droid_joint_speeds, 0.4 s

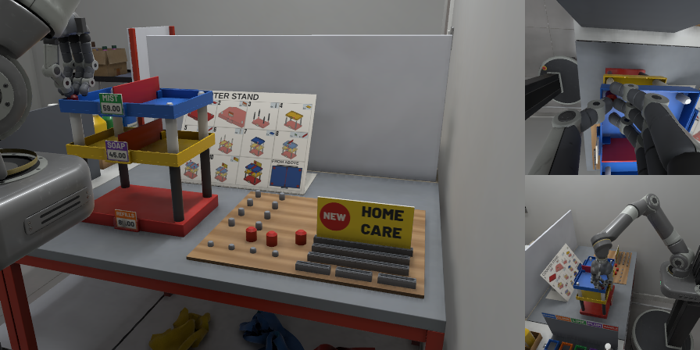R joints 29 42 81 103 -70 87 39, 517 240 340, 4 1 -100, 100 -2 4, 0, tips 0 -11 175, 30 4 177, 0 11 178, -30 4 177. Torso joints 822. Base. Camera -369 -525 491, 90 30 -33, 31 -95 -1

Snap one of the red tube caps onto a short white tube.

[0.29, -0.18, 0.20, -0.03, 0.13, 0.17, -0.29, 0.82, 0.000, -0.053, 0.006, 0.000, 0.055, 0.003, 0.000, 0.053, 0.004, 0.000, 0.053, 0.003, 0.003, 0.000, 0.000, 0.000]
